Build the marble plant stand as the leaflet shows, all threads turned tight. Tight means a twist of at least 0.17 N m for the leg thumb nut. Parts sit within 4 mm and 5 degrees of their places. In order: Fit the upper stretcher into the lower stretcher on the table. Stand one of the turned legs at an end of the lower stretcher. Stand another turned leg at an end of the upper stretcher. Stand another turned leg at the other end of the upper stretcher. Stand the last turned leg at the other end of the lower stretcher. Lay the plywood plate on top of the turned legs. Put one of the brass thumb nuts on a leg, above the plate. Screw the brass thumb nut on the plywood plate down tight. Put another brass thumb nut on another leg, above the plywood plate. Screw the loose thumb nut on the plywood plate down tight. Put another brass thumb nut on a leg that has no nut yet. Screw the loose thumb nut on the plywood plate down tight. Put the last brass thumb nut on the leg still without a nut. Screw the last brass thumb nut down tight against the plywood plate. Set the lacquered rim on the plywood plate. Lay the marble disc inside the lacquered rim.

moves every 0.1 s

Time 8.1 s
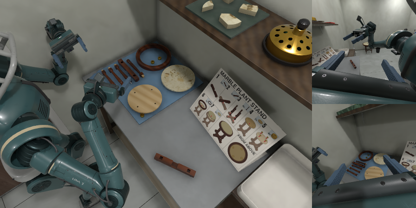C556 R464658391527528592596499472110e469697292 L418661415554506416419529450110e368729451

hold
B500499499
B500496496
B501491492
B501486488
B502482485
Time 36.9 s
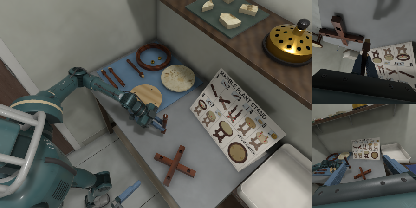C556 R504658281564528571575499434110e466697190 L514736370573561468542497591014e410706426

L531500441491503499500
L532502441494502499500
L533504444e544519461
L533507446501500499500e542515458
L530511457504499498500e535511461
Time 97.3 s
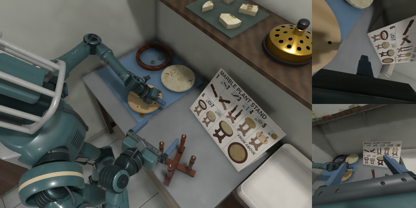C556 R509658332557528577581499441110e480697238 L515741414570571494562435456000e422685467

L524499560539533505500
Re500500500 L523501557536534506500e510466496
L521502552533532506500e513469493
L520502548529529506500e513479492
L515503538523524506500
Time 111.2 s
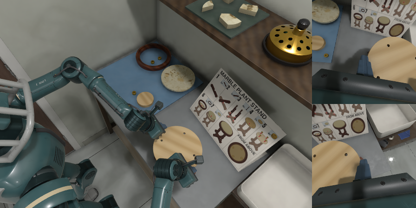C556 R541711316552582525547496412000e494678231 L512713363549581532552502414000e427653392

R494499510
L502499488
hold
R494499509 L502500488
R494501509 L502502488
R494504509 L502504488
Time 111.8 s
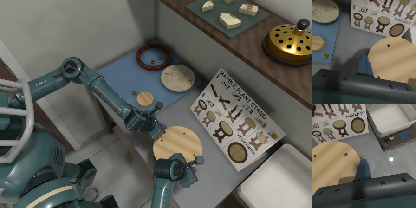C556 R541711316552582525547497412000e494678231 L512713363549581532552502414000e428654392

R494505509 L502505488
R494505509 L502505488
R494504509 L502505488
R493505509 L502505488
R493505509 L502505488
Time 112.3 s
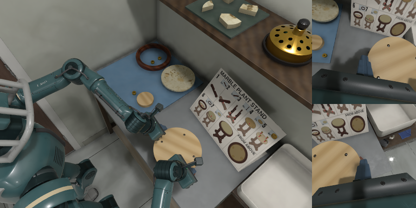C556 R541715316552582525547497412000e494679231 L512717363549581532552502414000e428655392

R494505509 L502505488
R494504510 L502505488
R494504510 L502505488
R500500500500500500500 L500500500500500500500
hold
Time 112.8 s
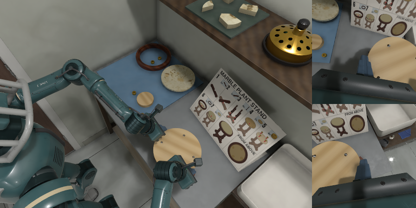C556 R541716316553582524547496412000e493679231 L512718363549581532552502415000e428656392

hold
hold
hold
hold
L500500499
R500500500 L499500500
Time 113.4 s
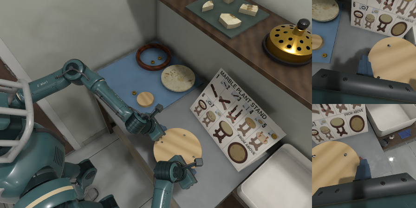C556 R541716316552582525547497412000e493679231 L512718363549581532552502415000e428656392

R500500499
R500500498 L499499501
R501498497 L498497504
R501493495 L496494505
R498483490 L490485504
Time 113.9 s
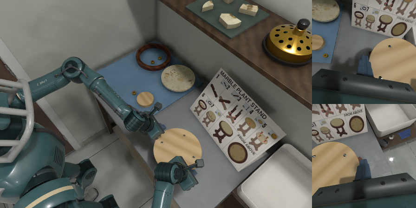C556 R542714314552582525547497412000e493679230 L511716364549581532552502414000e427655394

R493475487 L484477504500501500540
R491474488 L477478510500503498540
R492481492 L472489518500505497540
R496490497 L471506531500506496537e471493541
R499497499 L471521540500506497500
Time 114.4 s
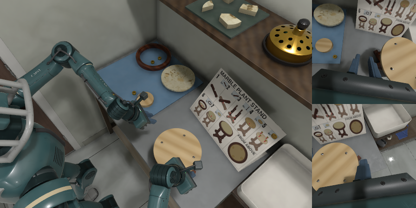C556 R538704310552581525547497412000e490676226 L498711374556578528545500411030e417649408

L473533545501505498500
L475539545501504498500
L477544544501503499500
L478549544500502499500
L481551542500501500500
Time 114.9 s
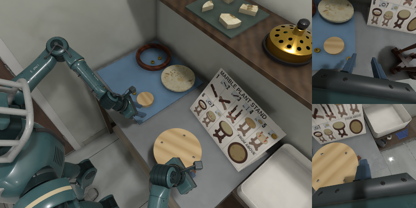C556 R538704310552582525547497412000e490676226 L485734397559577524539499408044e401659427

L483551538501501500500
L489546529
L494541519
L499528509e503514499
L501518504e504509498
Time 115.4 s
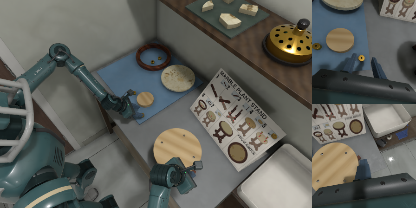C556 R538704310552582525547497412000e490676226 L481754408560577524539499408044e395672432

hold
L500502500
hold
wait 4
L502503501
L503507502
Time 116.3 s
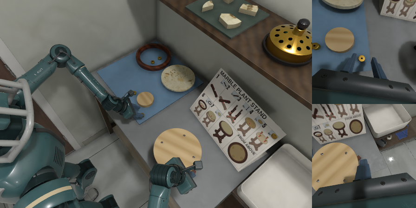C556 R538704310552582525547497412000e490676226 L481755408560577524539499408044e396674431

L504514503500499501500
L505518504
L505519504
L503517503
L501512501
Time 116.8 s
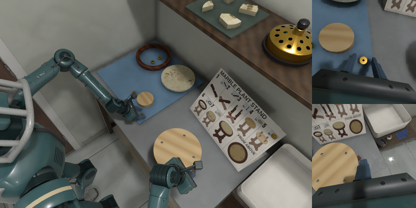C556 R538704310552582525547497412000e490676226 L483763409559577525539500408044e399679430

L500507500
hold
hold
L500500500500500500460
L500500500500500500460
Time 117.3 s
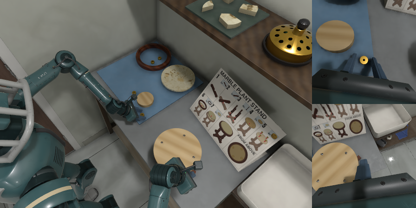C556 R538704310552582525547497412000e490676226 L483765410559577525539500408040e399680430

L500500500500500500460
hold
hold
hold
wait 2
L500496500
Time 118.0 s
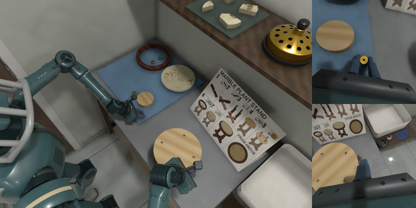C556 R538704310552582525547497412000e490676226 L483765409559577525539500408022e399680430

L500491500
L500480499
L500468495500501500500
L501455487501504500500
L501447478501508500500
